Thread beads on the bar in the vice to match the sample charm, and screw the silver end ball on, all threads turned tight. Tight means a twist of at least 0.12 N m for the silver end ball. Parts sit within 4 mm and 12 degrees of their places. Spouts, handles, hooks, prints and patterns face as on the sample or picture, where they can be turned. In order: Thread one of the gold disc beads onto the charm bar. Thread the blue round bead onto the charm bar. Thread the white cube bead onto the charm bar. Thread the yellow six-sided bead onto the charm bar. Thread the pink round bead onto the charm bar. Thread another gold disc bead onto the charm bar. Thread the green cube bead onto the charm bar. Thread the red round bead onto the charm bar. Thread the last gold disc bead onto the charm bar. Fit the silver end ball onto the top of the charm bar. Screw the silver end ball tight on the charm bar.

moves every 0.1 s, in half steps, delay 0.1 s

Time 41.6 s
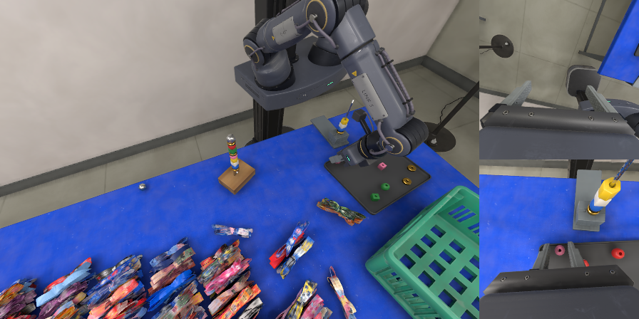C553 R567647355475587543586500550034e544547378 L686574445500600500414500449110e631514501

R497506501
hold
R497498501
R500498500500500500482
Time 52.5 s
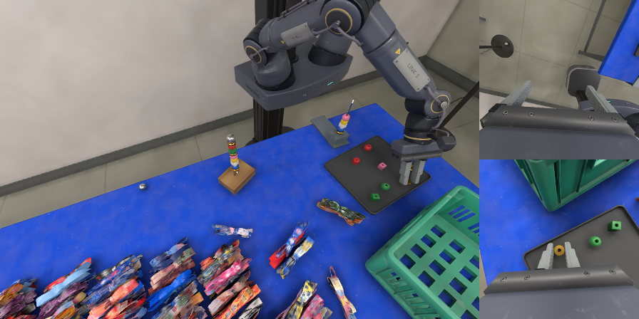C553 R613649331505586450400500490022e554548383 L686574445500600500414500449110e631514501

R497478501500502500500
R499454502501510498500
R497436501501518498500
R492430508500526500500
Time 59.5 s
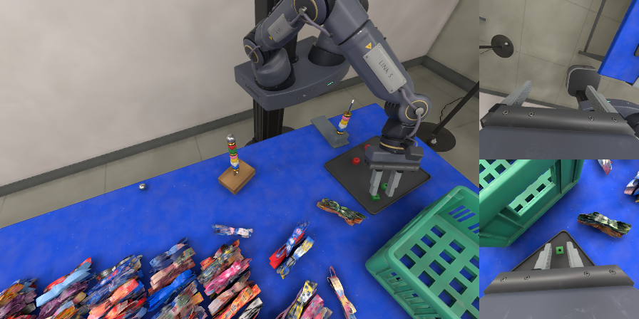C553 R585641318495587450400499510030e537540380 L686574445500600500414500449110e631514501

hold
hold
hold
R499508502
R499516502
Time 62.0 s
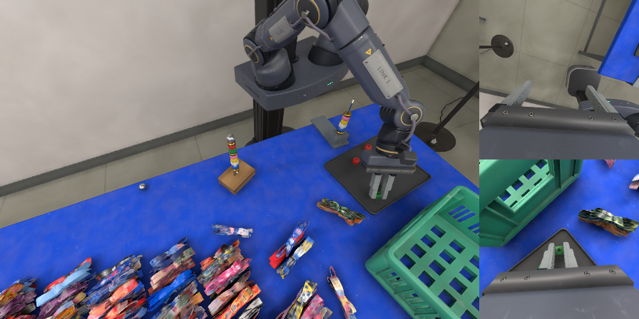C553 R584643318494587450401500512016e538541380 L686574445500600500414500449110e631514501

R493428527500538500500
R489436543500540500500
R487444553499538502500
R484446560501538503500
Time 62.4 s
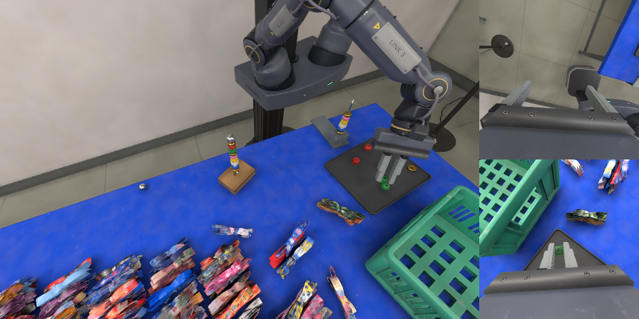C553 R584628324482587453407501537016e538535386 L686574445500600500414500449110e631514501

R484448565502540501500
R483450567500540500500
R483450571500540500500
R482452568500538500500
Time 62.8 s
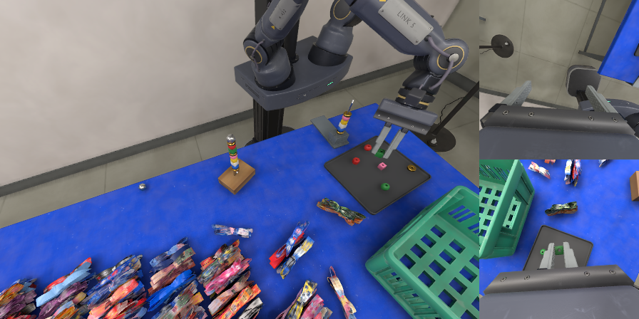C553 R581617337469587460422500562016e538528393 L686574445500600500414500449110e631514501

R482450568500538500500
R483454573502538501500
R482458579502538501500
R480468585500534500500
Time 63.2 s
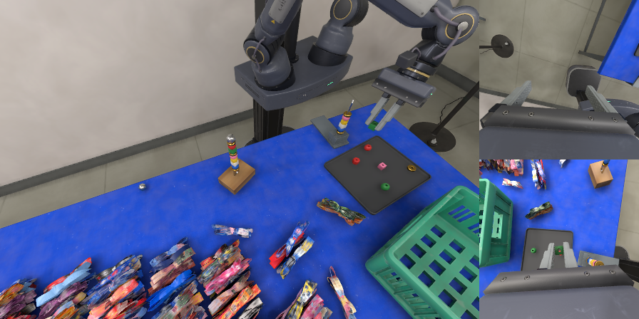C553 R577607353459587471442500582016e536523400 L686574445500600500414500449110e631514501

R478480588500530500500
R481492583502522501500
R484502569502514501500
R488506545500508500500
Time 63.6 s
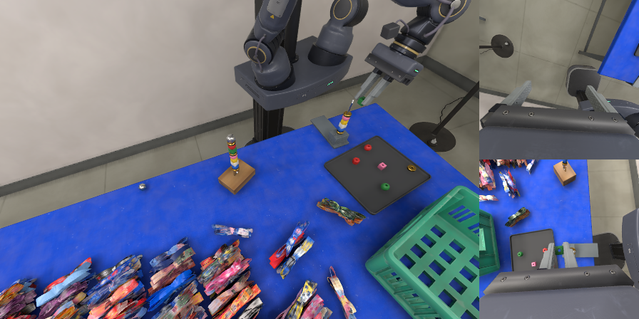C553 R574602370454587480461500592016e533519406 L686574445500600500414500449110e631514501

R493502523500504500500
R496500509
hold
hold
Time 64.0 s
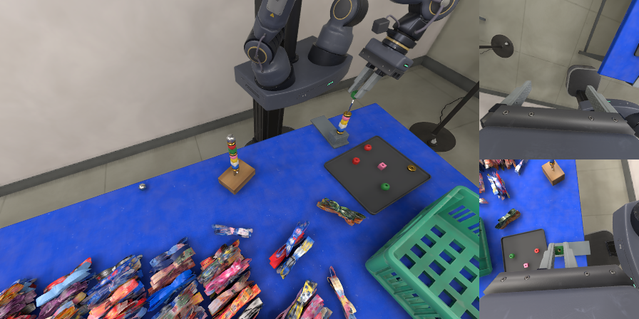C553 R572603377453586482465500594016e532518408 L686574445500600500414500449110e631514501

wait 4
R496504498
R496508498
R498514499
R497518501
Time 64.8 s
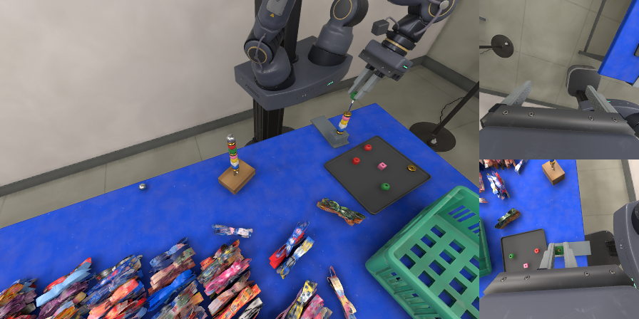C553 R572604377453586482465500594016e533518408 L686574445500600500414500449110e631514501

R497530501
R497540501
R497546501
R497544501
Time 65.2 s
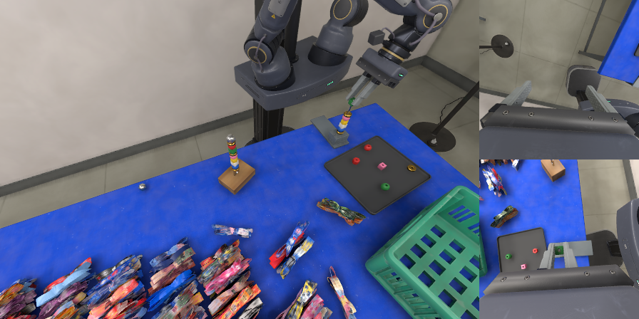C553 R572610377453586482465500594016e535519406 L686574445500600500414500449110e631514501

R497532501
R497516501501500498511
R497504501
hold
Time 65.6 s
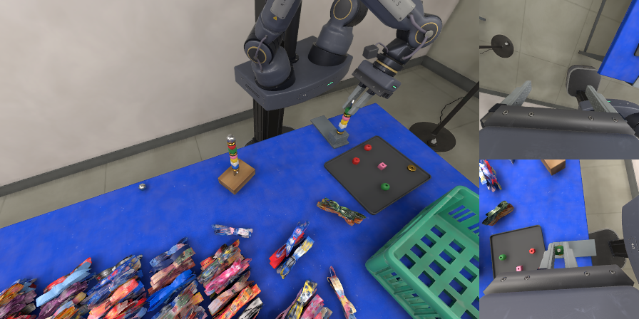C553 R572617376453587482465500594016e538521404 L686574445500600500414500449110e631514501

hold
hold
hold
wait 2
R507498505500502500500
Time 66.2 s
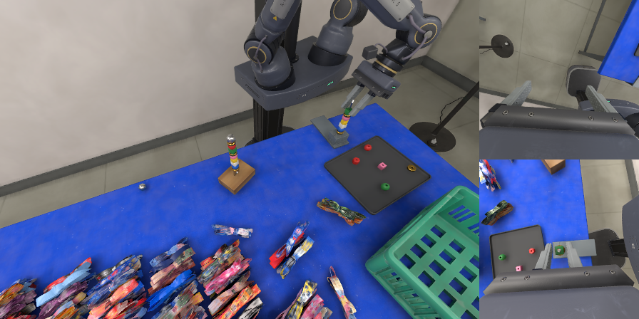C553 R572617377453587483465500594027e538521404 L686574445500600500414500449110e631514501

R518498510500504500500
R539498516500508500500
R554498520500512500507
R557504513500520500500
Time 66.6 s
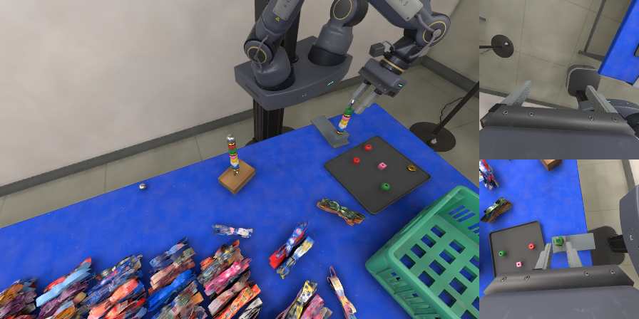C553 R579617379453587485469500595027e541522404 L686574445500600500414500449110e631514501

R548510500500528500500
R531518487500534500500
R518522477500538500500
R511524474500538500500
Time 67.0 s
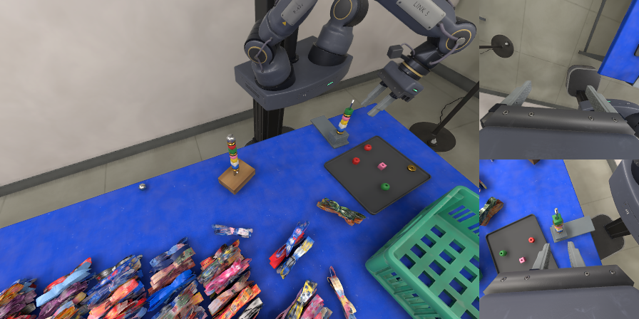C553 R588620378450586496491500600034e552529402 L686574445500600500414500449110e631514501

R510526472498538499500
R509526473498538499500
R511524474501538498500
R511526474501536498500
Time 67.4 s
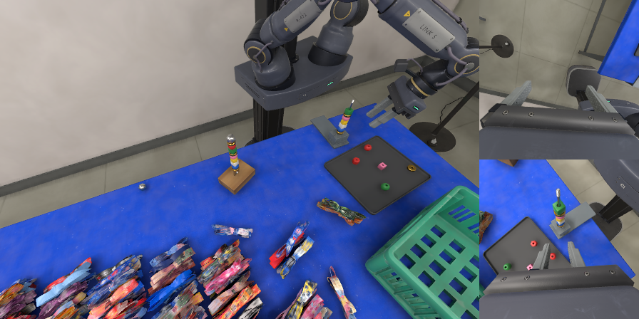C553 R591625372450586510519500598034e557537397 L686574445500600500414500449110e631514501

R508528475500536500500
R508534480500534500500
R506538485498530499500
R502544490498526499500
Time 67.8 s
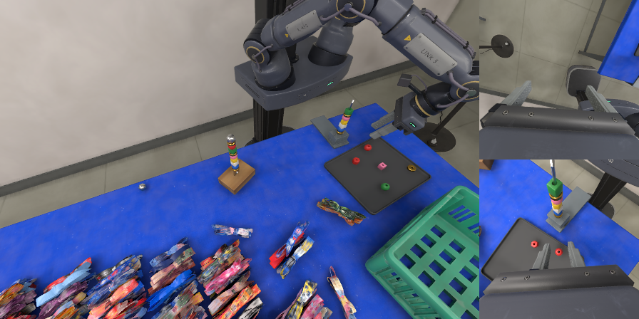C553 R594632367455586523544500590034e560545391 L686574445500600500414500449110e631514501

R502546496501520498500
R498536499501514498500
R497520501498508499500
R497506501
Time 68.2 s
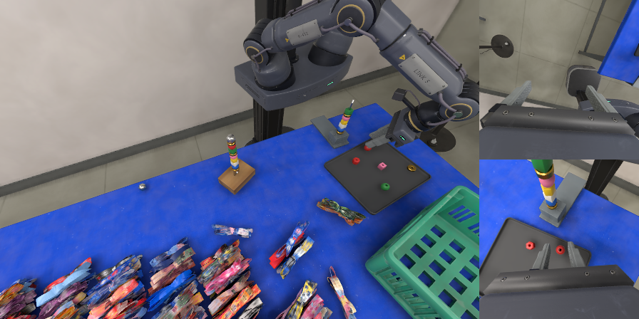C553 R594641366459587528556500583034e562551387 L686574445500600500414500449110e631514501

R497500501500500500500
hold
hold
R499506502
R499516502
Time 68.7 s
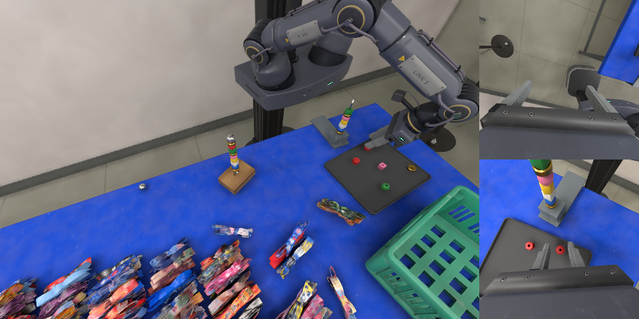C553 R594642366459587528557500582034e562551387 L686574445500600500414500449110e631514501

R497526501
R497530501
R497524501
R497512501
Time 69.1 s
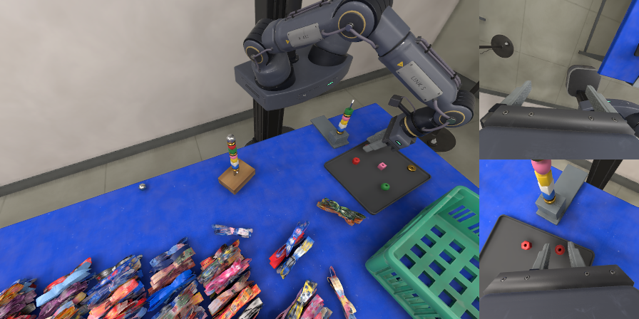C553 R594647366459586528557500582034e563554386 L686574445500600500414500449110e631514501

hold
hold
R497500501500500500482
hold
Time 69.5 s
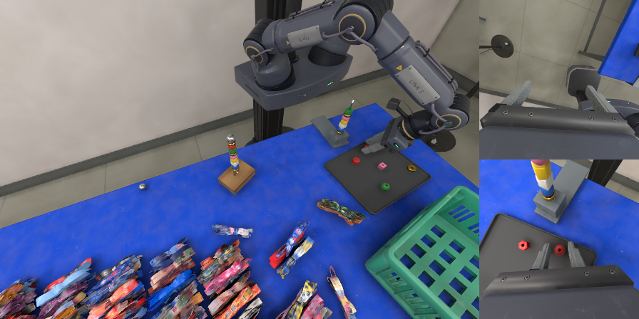C553 R594648366459587528557500582034e563555386 L686574445500600500414500449110e631514501

hold
hold
hold
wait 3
R497488501
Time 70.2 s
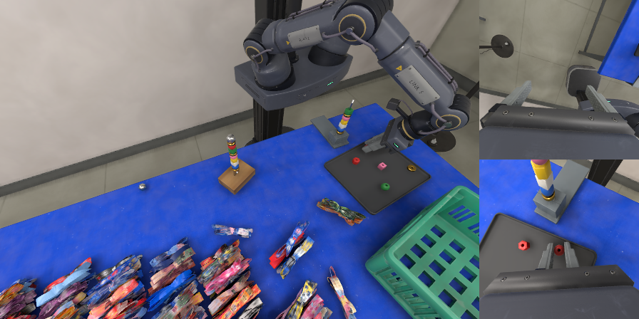C553 R594649366458586528557500582020e563555386 L686574445500600500414500449110e631514501

R497476501
R500454500500492500500
R497436501500482500500
R495426502500472500500
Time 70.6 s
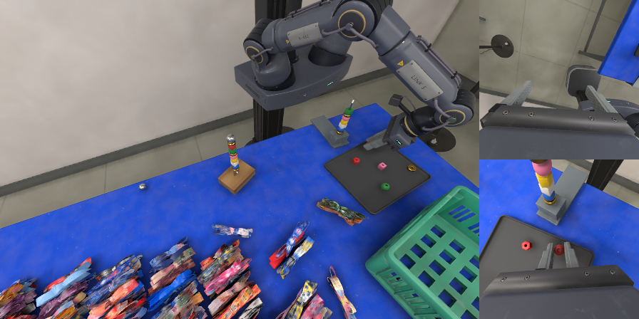C553 R594644366458586528555500584020e563552387 L686574445500600500414500449110e631514501

R490426504500464500500
R485430505500462500500
R482434506500462500500
R480438507500464500500
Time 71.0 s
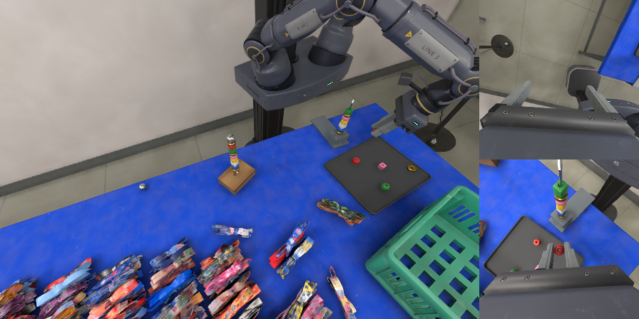C553 R593628367453587516533500594020e559542393 L686574445500600500414500449110e631514501

R479438509500464500500
R478438510500462500500
R478440510500462500500
R476444512500464500500
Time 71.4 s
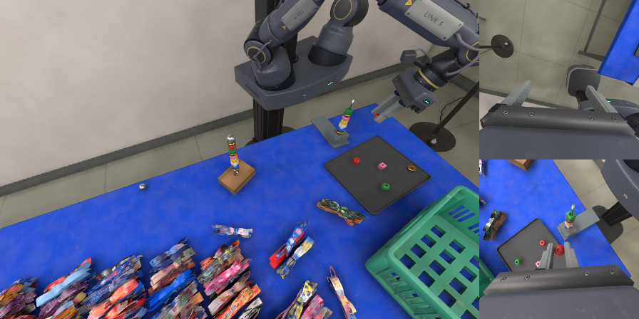C553 R589615368450587503506500600020e553533398 L686574445500600500414500449110e631514501

R470448514502464501500
R462458519501466503500
R453468524499470502500
R447484528500476500500
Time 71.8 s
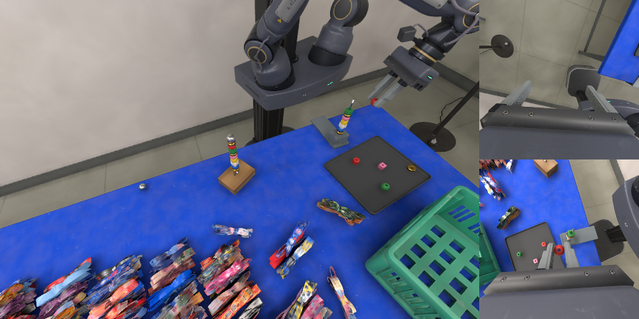C553 R583604371451587490479500598020e544524404 L686574445500600500414500449110e631514501

R448498526501484498500
R463504517500492500500
R478502510500496500500
R491500505
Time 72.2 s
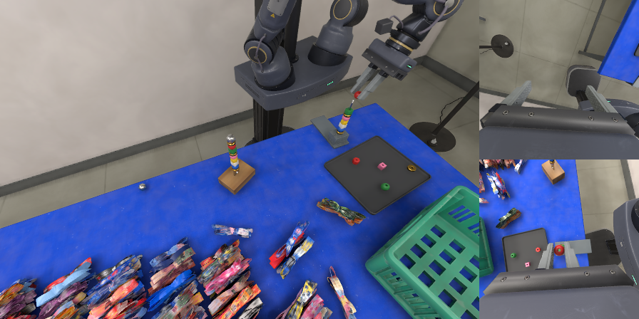C553 R573603376453587483466500594020e533518408 L686574445500600500414500449110e631514501

hold
hold
R497502501
R497506501
R497510501
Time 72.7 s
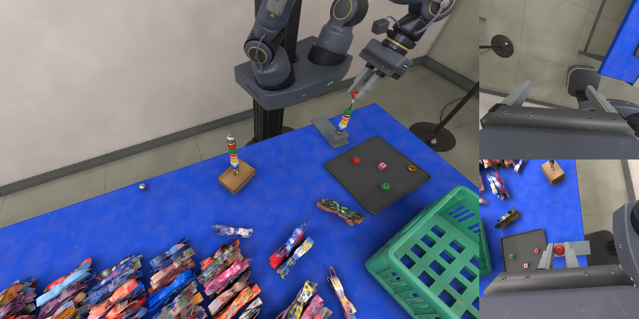C553 R572603377453587483465500594020e532518408 L686574445500600500414500449110e631514501

R497514501
R497520501
R497526501
R497530501
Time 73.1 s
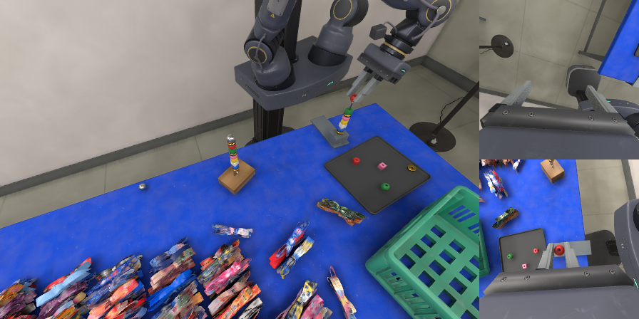C553 R572606377453587483465500594020e534518407 L686574445500600500414500449110e631514501

R497530501
R498522499
R498512499500500500512
R497504501
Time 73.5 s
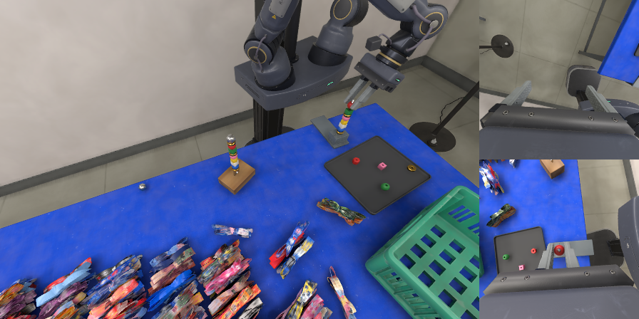C553 R572612377453587483465500594020e536520406 L686574445500600500414500449110e631514501

hold
hold
hold
hold
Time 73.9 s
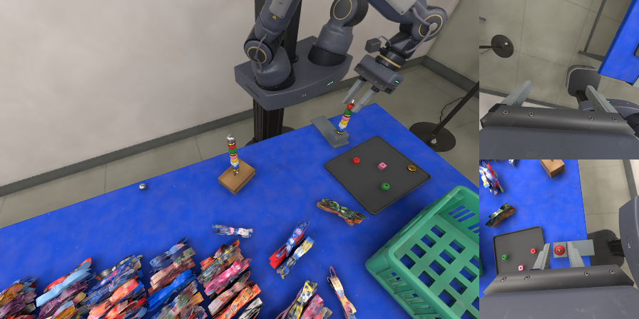C553 R572613377453586483465500594032e536520406 L686574445500600500414500449110e631514501

R507498505
R518498510500498500500
R540498514500496500500
R557498513500494500503
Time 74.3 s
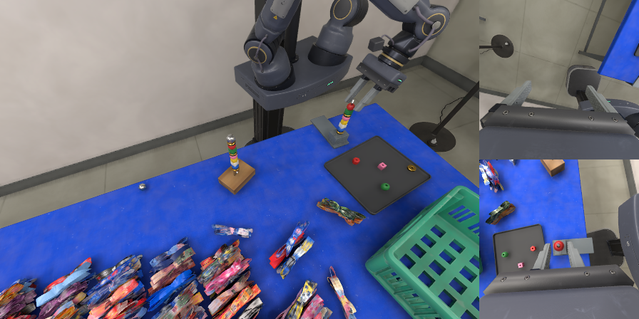C553 R575613378453586482464500593032e538520406 L686574445500600500414500449110e631514501

R561514489500492500500
R558530455501490498500
R550540428499488497500
R549544414498486499500
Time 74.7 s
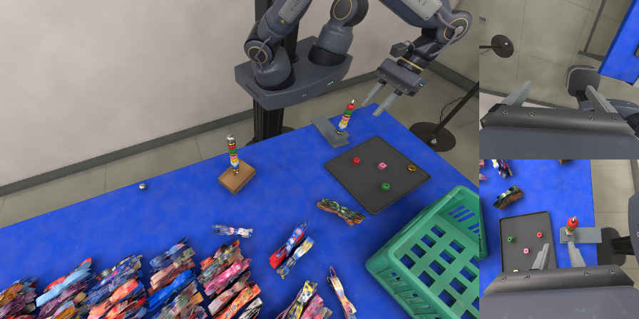C553 R589617373454587480459499591035e548526404 L686574445500600500414500449110e631514501

R558540418500486500500
R571534428500486500500
R578530433498484499500
R580530438499484497500
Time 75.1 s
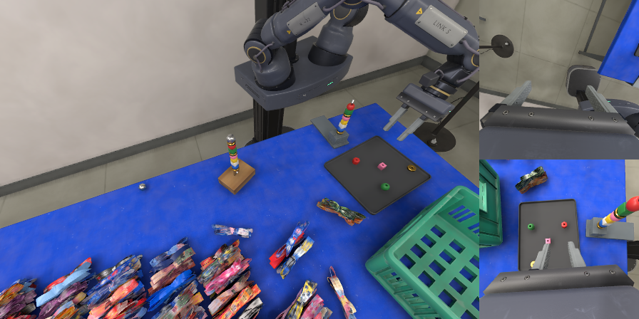C553 R603626356456586475450499586035e560540397 L686574445500600500414500449110e631514501

R576536443499484497500
R566542450498484499500
R542548468498484499500
R520552482498486499500
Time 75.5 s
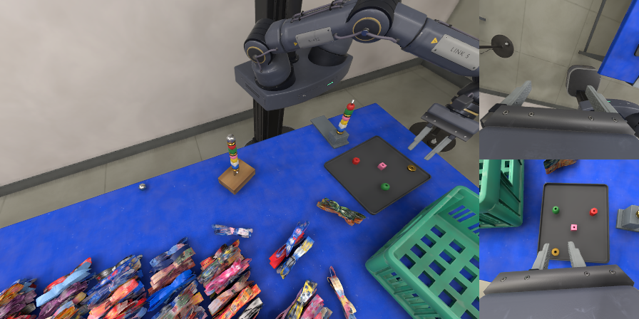C553 R618634344459586470440499580035e573558394 L686574445500600500414500449110e631514501

R507538494499490497500
R501520498
R497508501
R497502501
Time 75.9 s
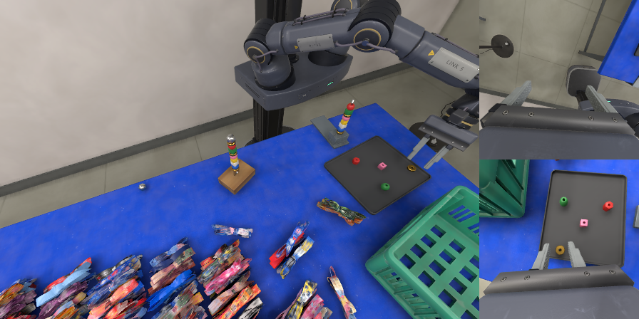C553 R620641343462587468435500576035e575564393 L686574445500600500414500449110e631514501

hold
hold
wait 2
R497508501
R496518500
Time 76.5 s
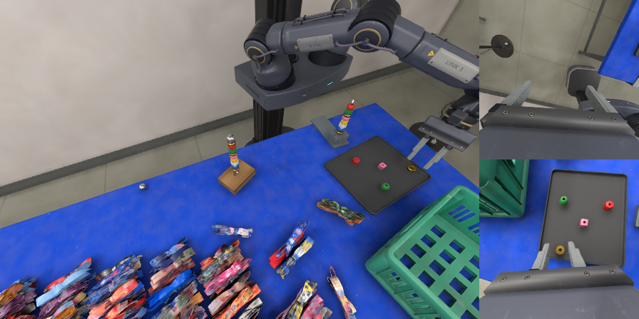C553 R620642343462587468435500576035e576564393 L686574445500600500414500449110e631514501

R496526500
R497530501
R497524501
R497512501
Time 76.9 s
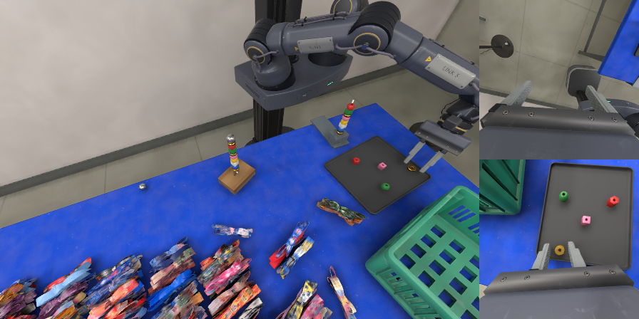C553 R620647343462587468435500576035e576567393 L686574445500600500414500449110e631514501

R497504501
hold
hold
R497498501500500500482
hold
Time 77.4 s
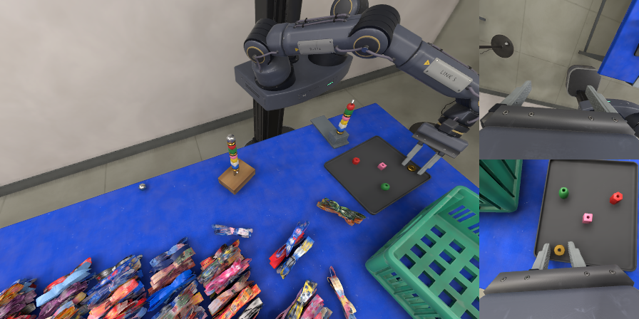C553 R620649343462587468436500576035e577568393 L686574445500600500414500449110e631514501

hold
hold
hold
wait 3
R497490501
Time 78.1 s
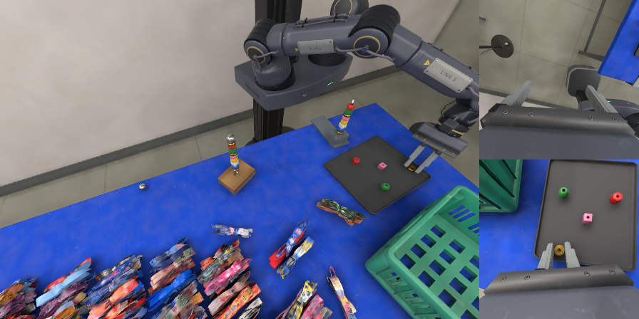C553 R620649343462587468436500576021e577568393 L686574445500600500414500449110e631514501

R496478500
R496454500500504500500
R492430503500508500500
R479416515500512500500
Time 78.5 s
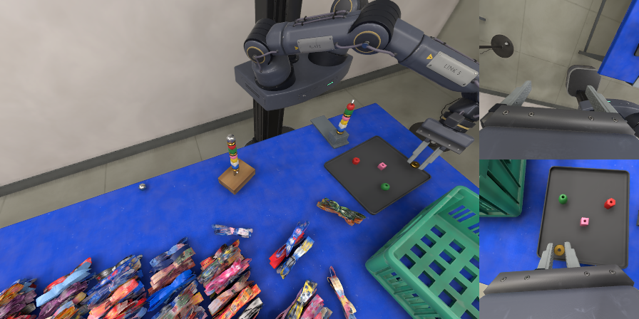C553 R620642343461587468437500578021e576565393 L686574445500600500414500449110e631514501

R462410528500516500500
R447416539500516500500
R437424543502516501500
R431432547502516501500
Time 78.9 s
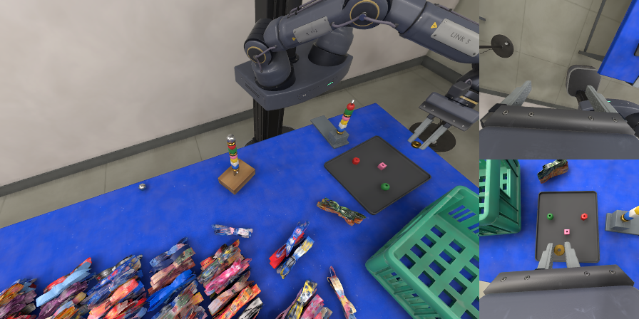C553 R611624349458587473446501584021e569551395 L686574445500600500414500449110e631514501

R430436549500514500500e439430511
R429440551500512500500e437434515
R427444550501512503500
R427450550502512501500
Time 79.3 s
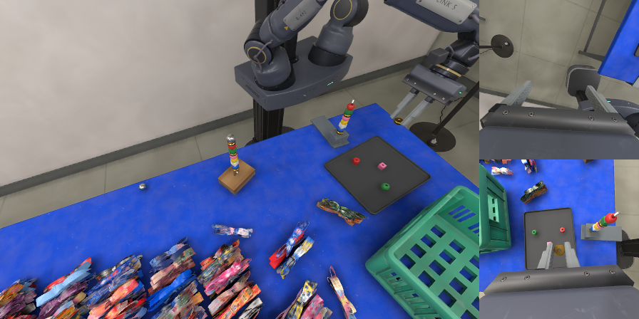C553 R597610360456587477454501589021e555534399 L686574445500600500414500449110e631514501

R427458550500512500500
R426472552500512500500
R429484551502510501500
R438496544502508501500
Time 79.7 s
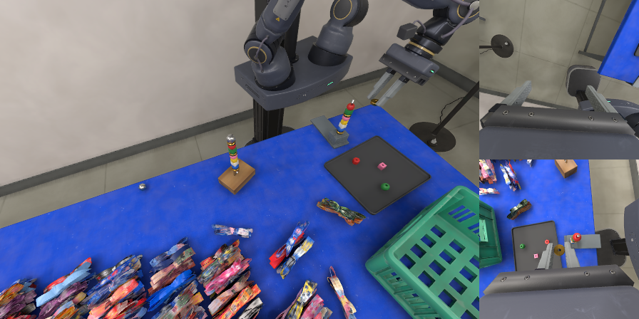C553 R581603370454587480462501592021e541523404 L686574445500600500414500449110e631514501

R449502535
R467504521
R482502512500502500500
hold
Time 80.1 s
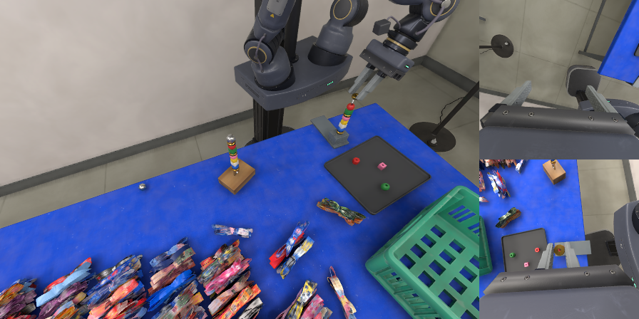C553 R572603377453587482464500593021e533518407 L686574445500600500414500449110e631514501

hold
hold
R497502501
R497506501
R498510499
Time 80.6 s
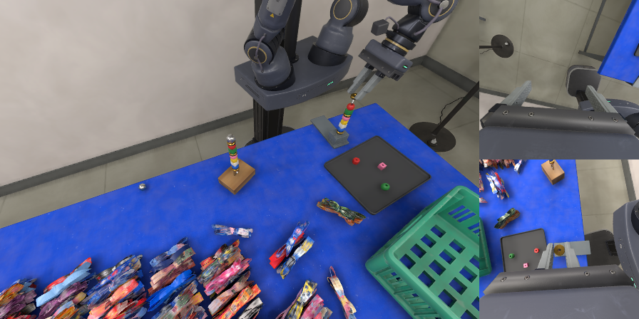C553 R572604377453587483465500594021e532518408 L686574445500600500414500449110e631514501

R498514499
R497516501
R497518501
R497514501
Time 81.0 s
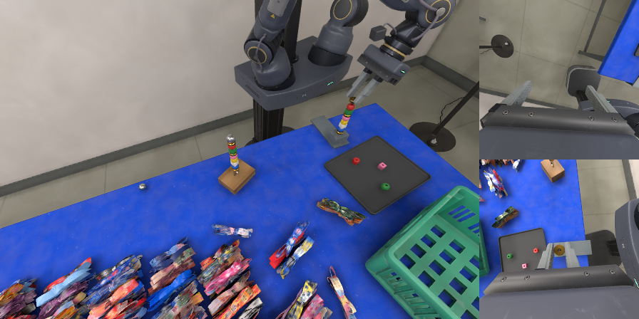C553 R572607377453587483465500594021e534519407 L686574445500600500414500449110e631514501

R497510501500500500512
hold
hold
hold
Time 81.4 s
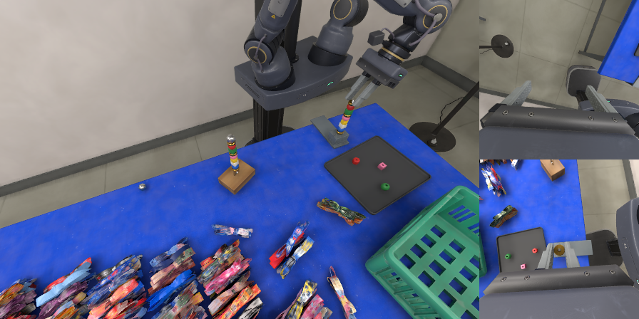C553 R572609377453587483465500594021e535519406 L686574445500600500414500449110e631514501

hold
hold
hold
hold
R497490501
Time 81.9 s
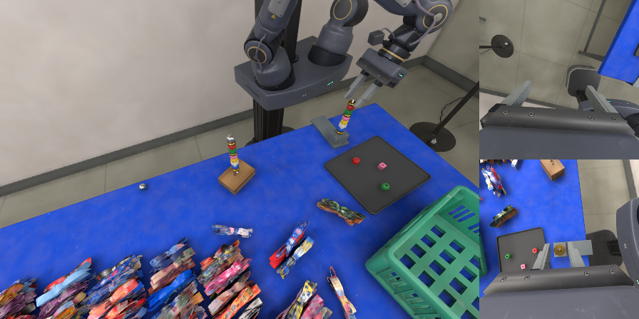C553 R572609377453587483465500594033e534519406 L686574445500600500414500449110e631514501

R494478500500500500504
R484458491501500498500
R471446477502502496500
R447456456502504494500
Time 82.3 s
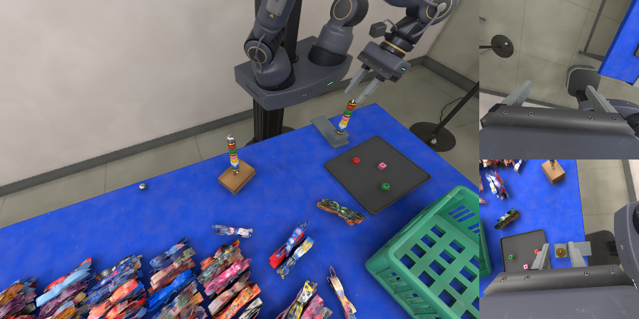C553 R571602375454587483465500594037e532518407 L686574445500600500414500449110e631514501

R428476440503504493500
R416486432504504491500
R414488436502504490500
R411488439502504490500
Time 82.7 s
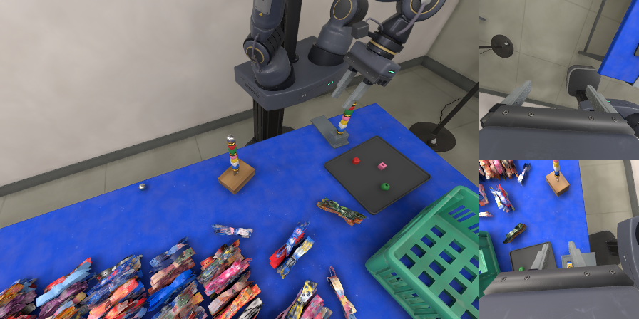C553 R555597362459590487468500595037e519516408 L686574445500600500414500449110e631514501

R412488442501504492500
R409488443502504490500
R409490447502504490500
R406490450503504493500
